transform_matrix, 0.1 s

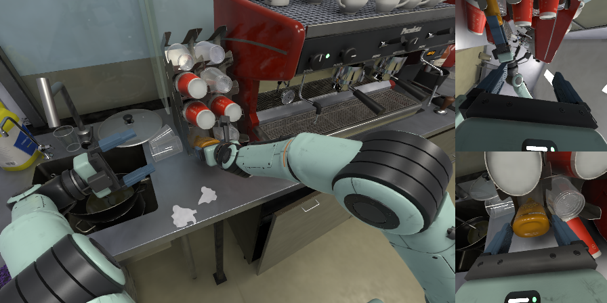R 555 24 143, 85 0 -53, 0 -100 0, 81. L 483 227 263, 17 -98 12, 19 16 97, 94. Camera 60 199 631, 65 -30 -70, -41 -91 1
right matrix: 0.534 -0.004 0.845 0.555 -0.006 -1.000 -0.001 0.024 0.845 -0.005 -0.534 0.143; gripper: 0.081
left matrix: 0.966 0.192 0.171 0.483 0.143 0.155 -0.978 0.227 -0.214 0.969 0.123 0.263; gripper: 0.094

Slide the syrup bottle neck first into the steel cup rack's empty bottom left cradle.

right matrix: 0.534 -0.003 0.845 0.514 -0.006 -1.000 0.000 0.025 0.845 -0.005 -0.534 0.171; gripper: 0.094
left matrix: 0.966 0.191 0.172 0.482 0.143 0.155 -0.978 0.227 -0.214 0.969 0.123 0.263
